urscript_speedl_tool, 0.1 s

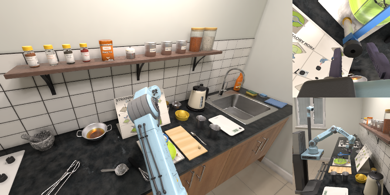R 39 553 722, -1 100 1, -7 1 -100, 46. Base. Camera 732, 0 48 88, 100 0 0

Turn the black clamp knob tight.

speedl(in_tool([-0.044, 0.003, 0.001, -0.02, 0.02, -2.06]), a=5)
rq_move(92)
set_base([0.000, 0.000, 0.00])
